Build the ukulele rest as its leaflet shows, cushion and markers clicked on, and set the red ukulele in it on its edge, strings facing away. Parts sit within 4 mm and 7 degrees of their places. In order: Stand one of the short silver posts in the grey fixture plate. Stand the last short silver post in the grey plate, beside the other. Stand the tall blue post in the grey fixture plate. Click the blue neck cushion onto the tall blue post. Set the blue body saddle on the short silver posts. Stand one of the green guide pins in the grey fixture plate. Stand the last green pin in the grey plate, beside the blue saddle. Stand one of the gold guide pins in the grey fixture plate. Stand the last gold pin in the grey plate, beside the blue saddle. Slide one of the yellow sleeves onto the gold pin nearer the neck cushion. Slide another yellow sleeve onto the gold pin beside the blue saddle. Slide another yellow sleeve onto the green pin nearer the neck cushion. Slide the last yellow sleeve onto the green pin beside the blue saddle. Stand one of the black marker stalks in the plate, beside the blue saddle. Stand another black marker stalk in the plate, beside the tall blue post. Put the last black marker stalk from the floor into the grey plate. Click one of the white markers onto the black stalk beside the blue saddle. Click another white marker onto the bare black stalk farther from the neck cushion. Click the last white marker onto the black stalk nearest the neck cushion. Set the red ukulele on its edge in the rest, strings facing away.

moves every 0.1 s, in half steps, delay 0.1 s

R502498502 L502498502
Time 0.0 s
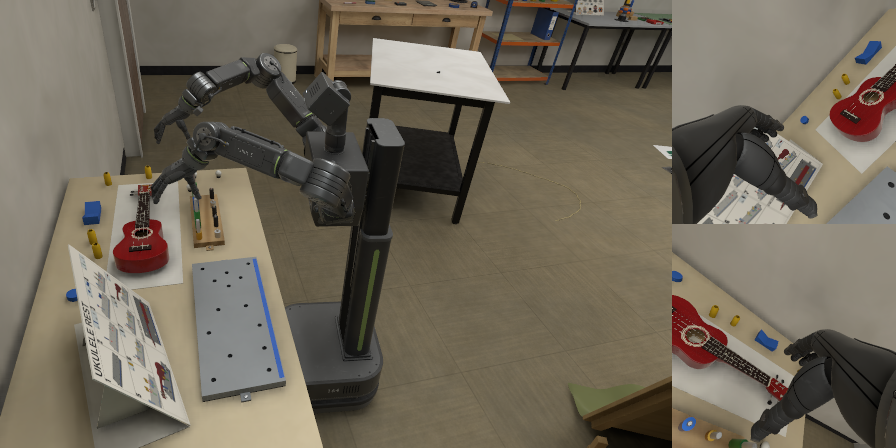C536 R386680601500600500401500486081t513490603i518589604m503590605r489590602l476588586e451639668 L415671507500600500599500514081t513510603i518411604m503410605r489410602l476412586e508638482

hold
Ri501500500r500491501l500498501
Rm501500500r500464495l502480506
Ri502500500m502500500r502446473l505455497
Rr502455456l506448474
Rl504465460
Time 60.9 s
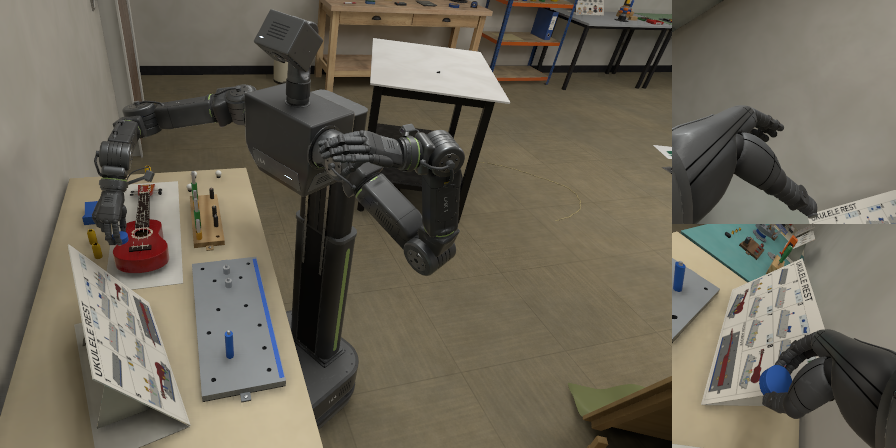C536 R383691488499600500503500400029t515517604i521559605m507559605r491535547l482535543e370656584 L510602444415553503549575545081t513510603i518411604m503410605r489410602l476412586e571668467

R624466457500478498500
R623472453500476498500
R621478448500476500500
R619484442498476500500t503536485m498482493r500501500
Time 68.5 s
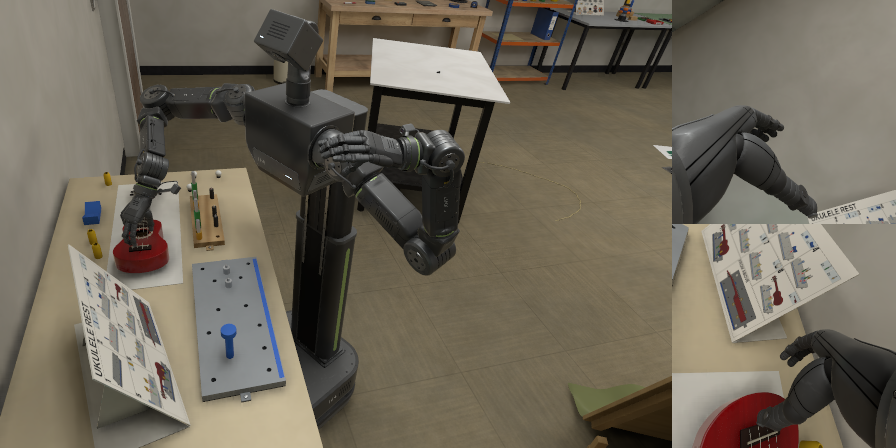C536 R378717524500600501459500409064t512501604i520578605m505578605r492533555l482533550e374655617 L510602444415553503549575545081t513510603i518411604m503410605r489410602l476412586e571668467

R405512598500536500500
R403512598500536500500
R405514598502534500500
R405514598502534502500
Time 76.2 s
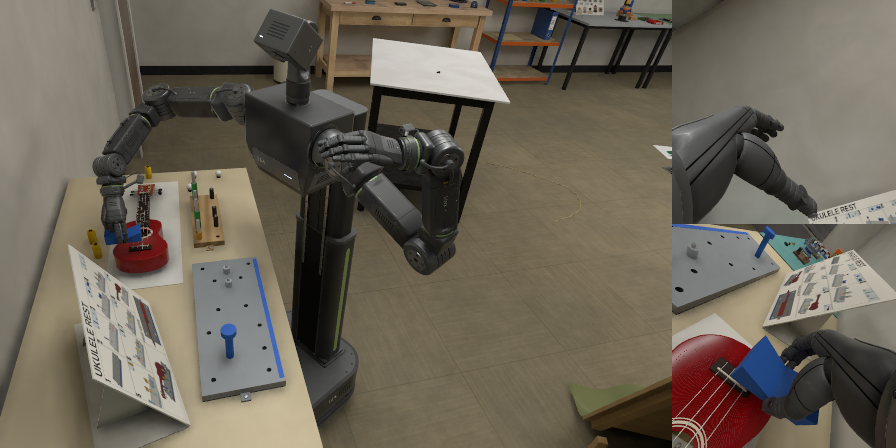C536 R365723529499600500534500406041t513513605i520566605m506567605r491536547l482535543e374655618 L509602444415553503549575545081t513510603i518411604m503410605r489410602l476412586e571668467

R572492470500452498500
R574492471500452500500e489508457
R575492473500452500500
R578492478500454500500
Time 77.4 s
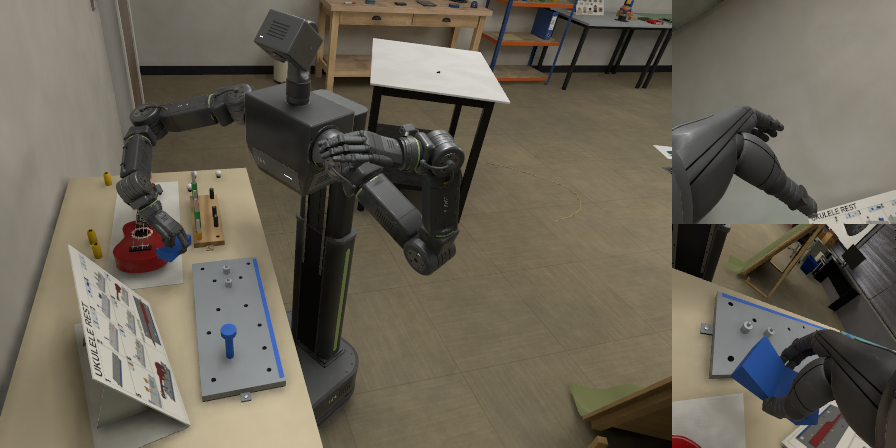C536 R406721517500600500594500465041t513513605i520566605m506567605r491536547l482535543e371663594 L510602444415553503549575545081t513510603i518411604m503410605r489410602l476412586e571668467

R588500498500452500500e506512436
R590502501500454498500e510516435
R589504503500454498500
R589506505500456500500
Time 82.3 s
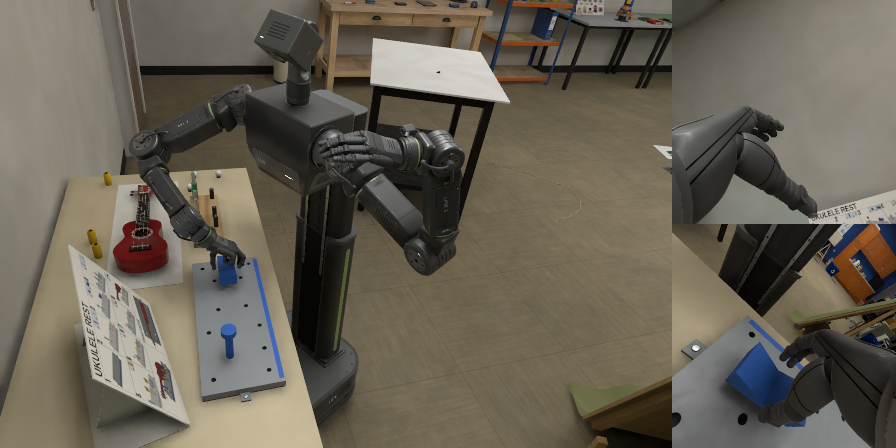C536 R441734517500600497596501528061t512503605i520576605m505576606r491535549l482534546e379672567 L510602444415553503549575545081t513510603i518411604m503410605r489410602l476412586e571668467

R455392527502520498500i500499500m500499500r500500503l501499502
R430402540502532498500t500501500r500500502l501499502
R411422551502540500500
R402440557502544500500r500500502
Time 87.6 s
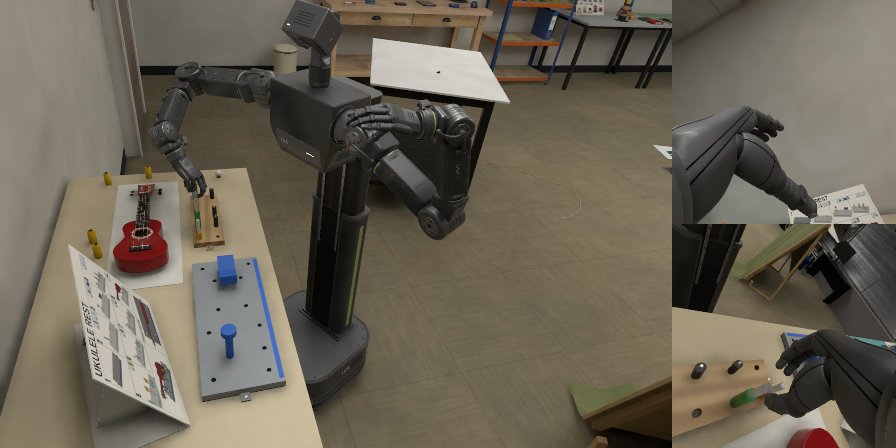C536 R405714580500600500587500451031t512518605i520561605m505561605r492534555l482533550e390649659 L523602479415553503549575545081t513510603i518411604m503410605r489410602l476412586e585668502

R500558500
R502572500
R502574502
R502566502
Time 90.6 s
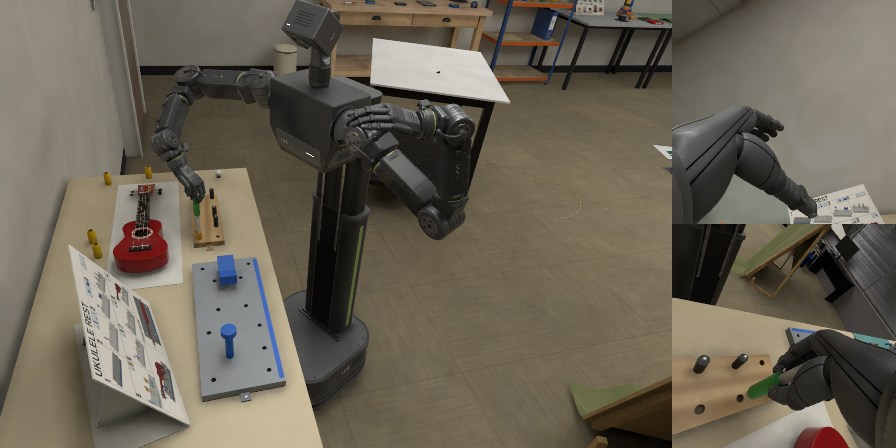C536 R405717579499600500587501451013t513527605i520553605m505552606r492534551l483533546e389651658 L523602479415553503549575545081t513510603i518411604m503410605r489410602l476412586e585668502

R525448460500508498500m499488494r500501498
R541462431500512500500m498487494l500501499
R556472410500516500500l500501499
R565480395498518500500
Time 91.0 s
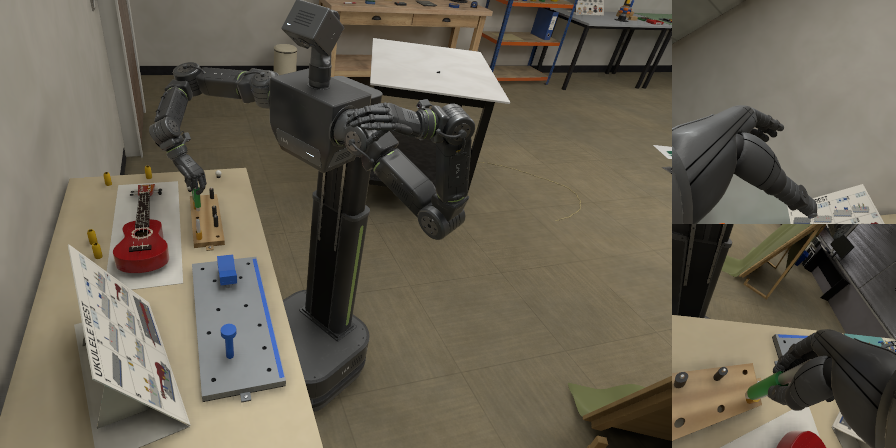C536 R408707573499600501585501448012t513527605i520552605m505552606r492534548l482533544e388649655 L523602480415553503549575545081t513510603i518411604m503410605r489410602l476412586e585668502

R569484390498520500500i499490496r500501499l500501499e474512394
R571488388498520500500
R571492388498520500500
R571496388498520500500
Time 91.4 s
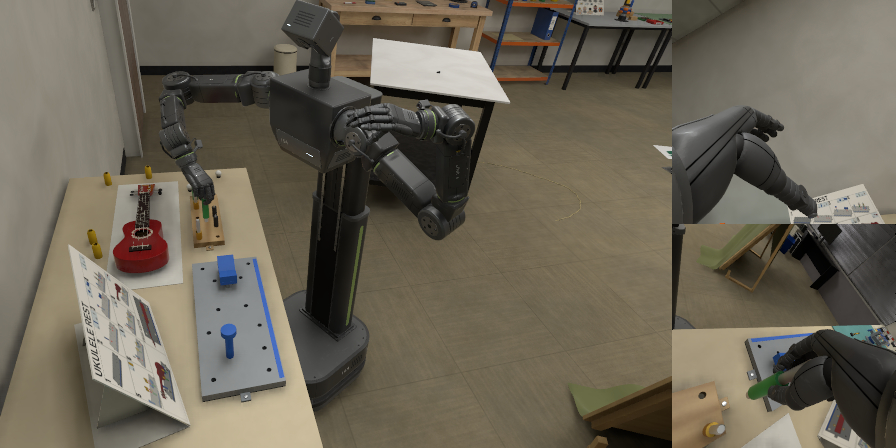C536 R420704554499600501579501439012t513527605i520552605m504551605r492535548l482534543e383652637 L523602479416553503549575545081t513510603i518411604m503410605r489410602l476412586e585668502

R571500388498520500500
R569504388498520500500
R569506388496520499500t500521492m501489495r499501499e522510376
R569508390496520501500
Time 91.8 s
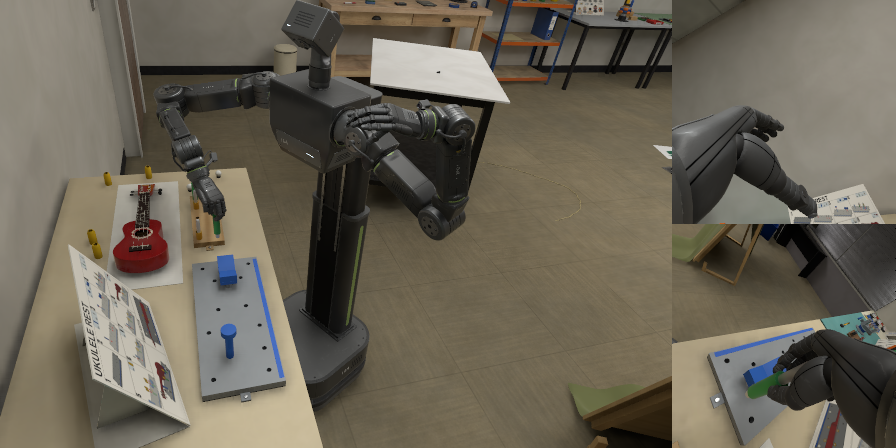C536 R432704534500600502571501430012t513527605i520552605m504551605r492535547l482535543e383654615 L523602479415553503549575545081t513510603i518411604m503410605r489410602l476412586e585668502

R569510390496520501500
R569514390498520502500
R569518390498520500500
R566524393498518500500
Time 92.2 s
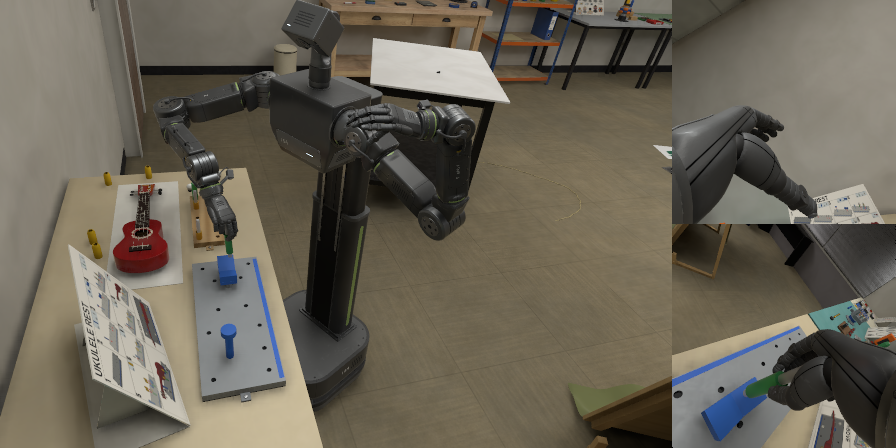C536 R444706514500600501562501422012t513527605i520552605m506551606r491536547l482535543e390656594 L523602479415553503549575545081t513510603i518411604m503410605r489410602l476412586e585668502

R562530401496518501500
R552536417496514501500e565520424
R540544437496512501500e557520443
R522554462
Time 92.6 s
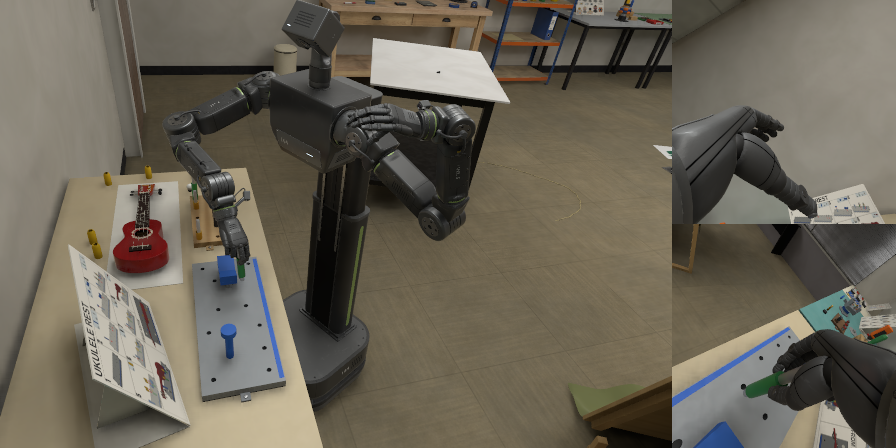C536 R455711496500600501554501416012t513527605i520552605m506551606r491536547l482535543e402660577 L523602479415553503549575545081t513510603i518411604m503410605r489410602l476412586e585668502

R510562484
R502558498
R499546504
R499526504
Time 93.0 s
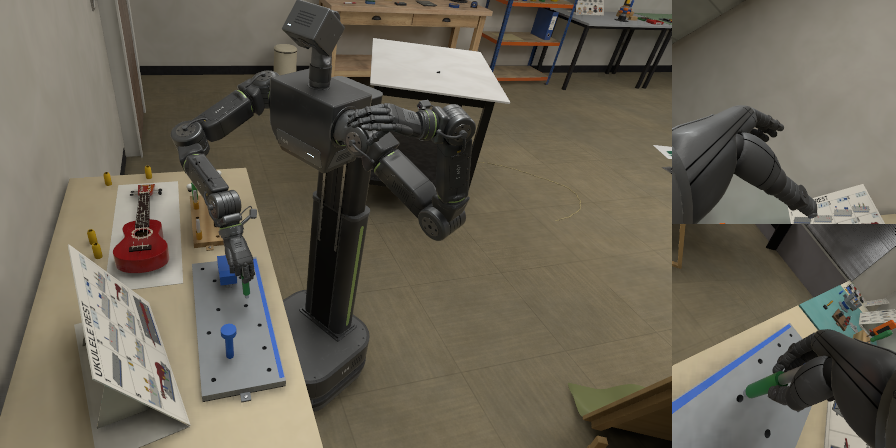C536 R458721490500600500551501414012t513527605i520552605m506551606r491536547l482535543e408665573 L523602479415553503549575545081t513510603i518411604m503410605r489410602l476412586e585668502

hold
Rt501521492i498491497m499488494
hold
hold
R501500504
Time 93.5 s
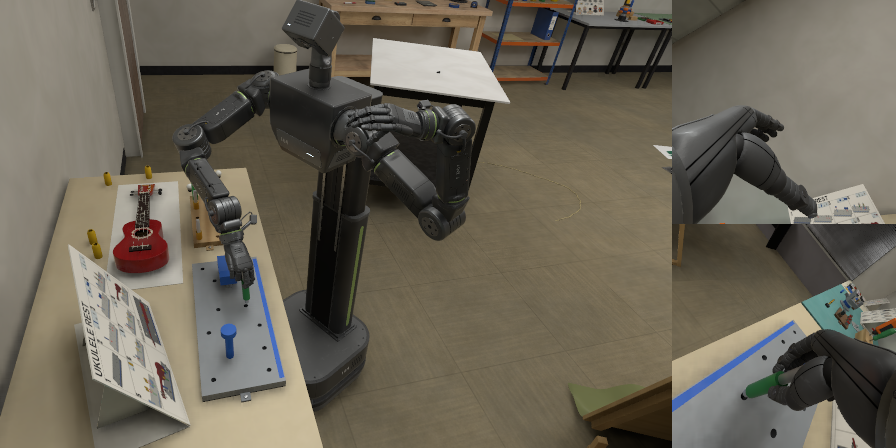C536 R458725491499600500551500414012t513527605i520552605m506551606r491536547l482535543e408667573 L523602479415553503549575545081t513510603i518411604m503410605r489410602l476412586e585668502

R501502504497500503500
R501506504497500505500
R501506504495500505500
R501508506495500505500
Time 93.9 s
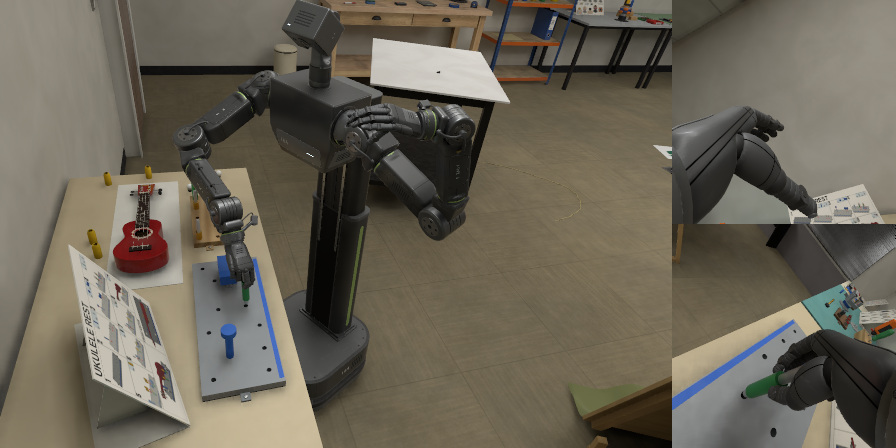C536 R458726491498600499551500414012t513527605i520552605m506551606r491536547l482535543e408667573 L523602479415553503549575545081t513510603i518411604m503410605r489410602l476412586e585668502

R501510504
R499512504
R501512504
R499512504m499487493
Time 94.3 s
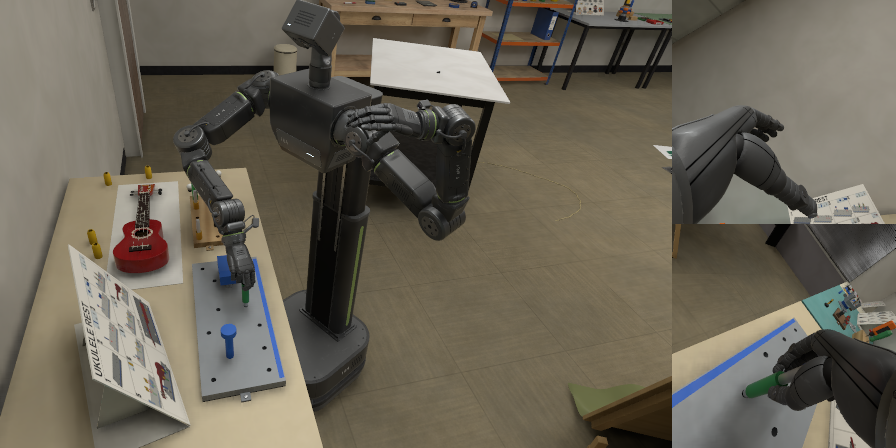C536 R458728491496600497551499414012t513527605i520552605m506551606r491536547l482535543e409668574 L523602479415553503549575545081t513510603i518411604m503410605r489410602l476412586e585668502

R501512504
R500512502
R500512502
R500512502
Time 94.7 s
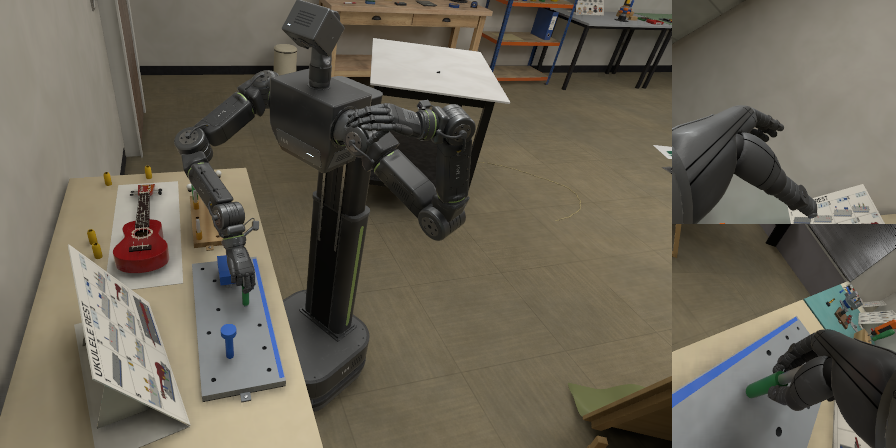C536 R458730491496600497551499414012t513527605i520552605m506551606r491536547l482535543e409670574 L523602479415553503549575545081t513510603i518411604m503410605r489410602l476412586e585668502

R501512504
R501510504
hold
hold
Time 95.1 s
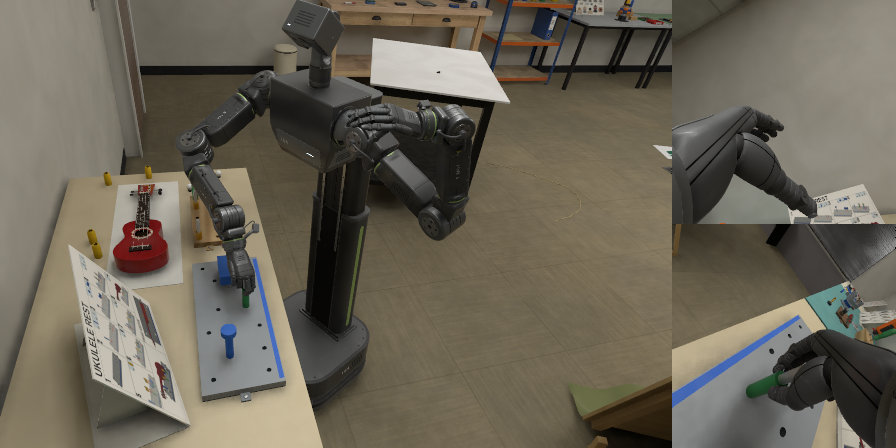C536 R459732491496600497551499414012t513527605i520552605m506552605r491536547l482535543e410671574 L523602479415553503549575545081t513510603i518411604m503410605r489410602l476412586e585668502

R500500502t501516495i499493498m499490495
R500498502t500505499i500498500m499496499
R500496502t500499500i500501500m500501500
Rt500499500i500501500
R499494504t500499500i500502500m501502500
R499490504t500498500i500503500m500502500
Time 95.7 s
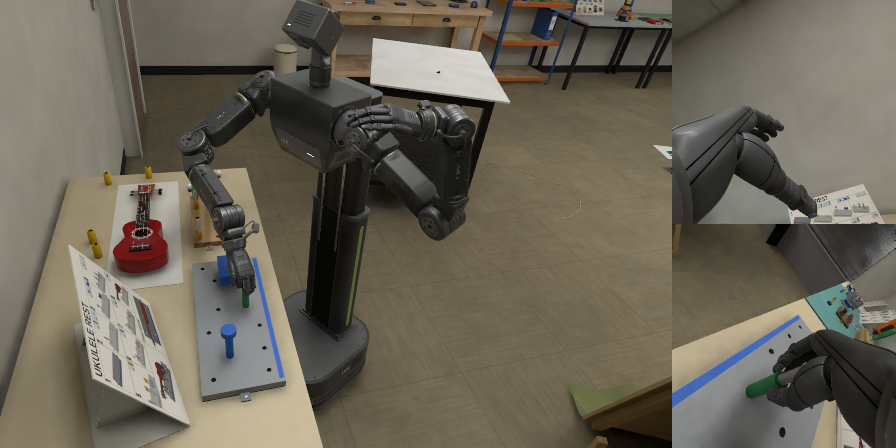C536 R459732491496600497551499414016t513525605i521554605m506553606r491536547l482535543e410671574 L523602479415553503549575545081t513510603i518411604m503410605r489410602l476412586e585668502

R499474504t500494500i499506500m500506500r500499501l500500501
R500452502t500492499i499508500m499508499l501498502
R502428502i500506500r500498505l500499504e486460491
R499414504t500497500i500502500r500499503l500499503e481452494
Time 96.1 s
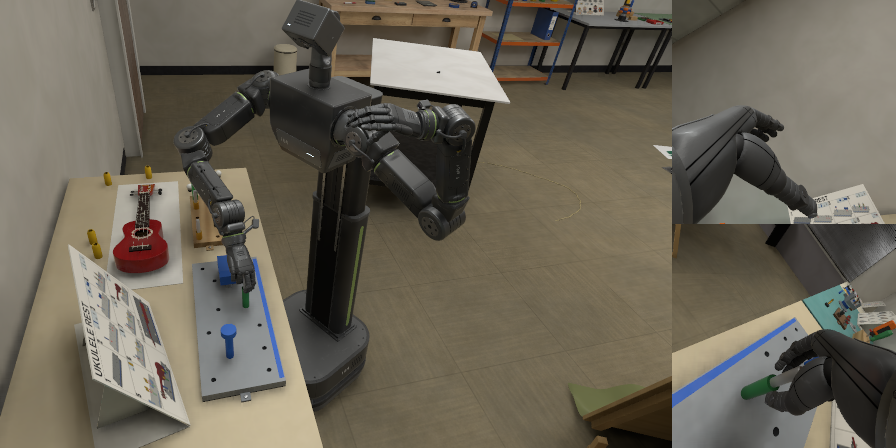C536 R458727491496600497551499414029t513519605i520560605m506560605r491535548l482534544e409669574 L523602479415553503549575545081t513510603i518411604m503410605r489410602l476412586e585668502

R494420511t500499500m500501500r500499503e478454499
R484432519r500500504l500500501
R465450542502500498500l501500501
R443460564r500500504l501500501
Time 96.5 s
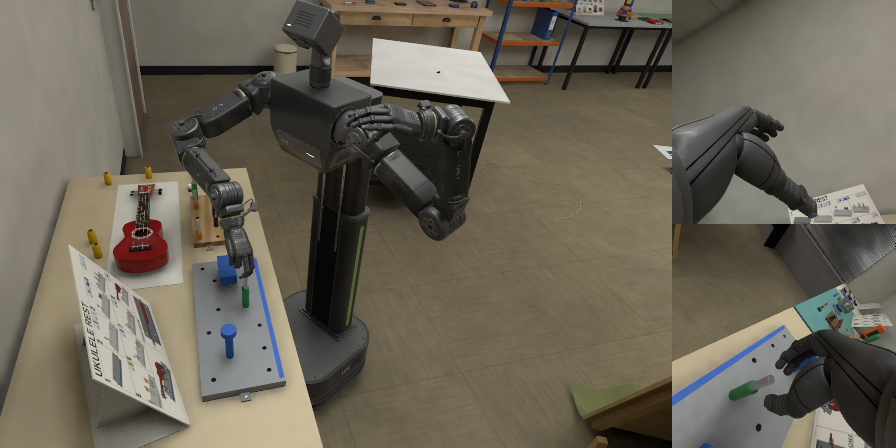C536 R457714493496600496551499414032t512517604i520561605m506562605r491534553l481533547e405661574 L523602479415553503549575545081t513510603i518411604m503410605r489410602l476412586e585668502

R425468584r500500502l501500501
R416476597i500501500l500500501
R414482604502500498500l500500501e436478609
R418486607l500500501
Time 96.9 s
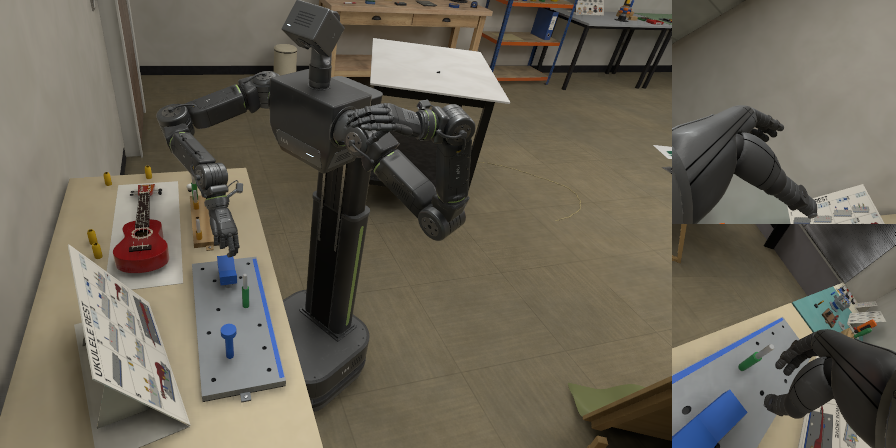C536 R444708507496600497551499414032t512517604i520561605m506562605r491534555l482533548e394658588 L523602479415553503549575545081t513510603i518411604m503410605r489410602l476412586e585668502

R421488610l500500501
R423490612502500498500
R424492615
R426494615502500498500l501500501
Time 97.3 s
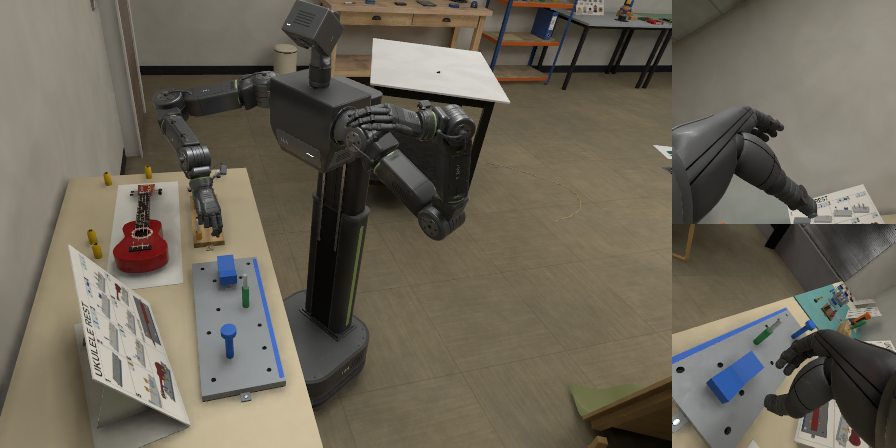C536 R430706525497600497551499414032t512517604i520562605m506562605r491534555l482533549e384655609 L523602479415553503549575545081t513510603i518411604m503410605r489410602l476412586e585668502

R430496618
R434496619502500498500
R437498622
R441500624
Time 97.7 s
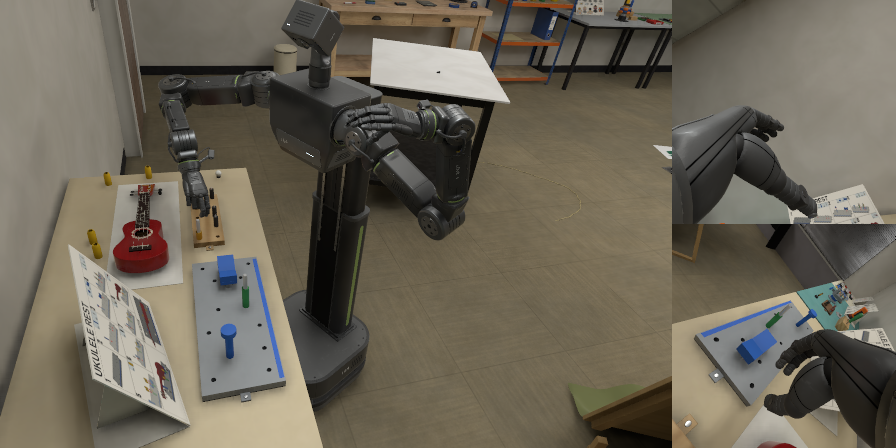C536 R417705546497600497550499414032t512517604i520562605m506562605r491534556l482533550e382652633 L523602479415553503549575545081t513510603i518411604m503410605r489410602l476412586e585668502

R443500625504500499500
R447502626
R450502626
R454504629502500498500
